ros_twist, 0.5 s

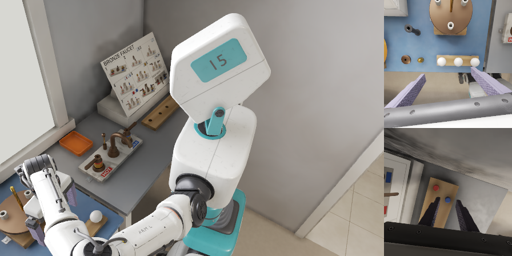R 360 -636 61, 0 0 -100, -100 -1 0, 45. L 404 339 231, 0 0 -100, 0 -100 0, 128. Base. Camera -2 649 1087, 14 -71 -69, -94 -32 14

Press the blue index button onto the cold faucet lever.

right_twist: {linear: {x: 0.001, y: 0.001, z: -0.047}, angular: {x: 0.00, y: 0.00, z: 0.00}}
right_gripper: {position: 0.036}
left_twist: {linear: {x: 0.000, y: 0.000, z: 0.000}, angular: {x: 0.00, y: 0.00, z: 0.00}}
left_gripper: {position: 0.128}
cmd_vel: {linear: {x: 0.000, y: 0.000}, angular: {z: 0.000}}
